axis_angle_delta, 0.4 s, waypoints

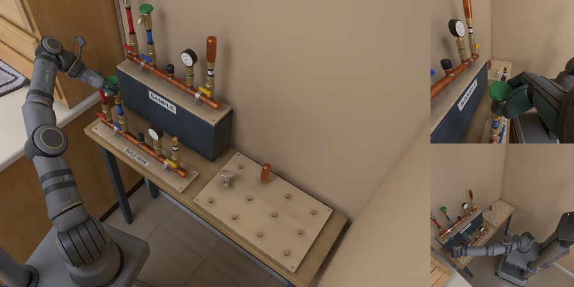R 531 202 272, 55 -28 -78, -46 -89 0, 19, tips 12 23 104, 18 54 105, 4 54 105. Base. Camera -172 -410 1105, 58 21 -78, 38 -92 4

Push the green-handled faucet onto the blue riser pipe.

position: 0.1 -0.1 -0.6; rotation: 0.17 0.98 -0.01 4.9; gripper: 0.4; thumb: 0.2 1.4 -0.4; index: -0.1 -1.1 -0.3; middle: 0.0 -0.4 -0.2
base: 0.0 0.0 0.0
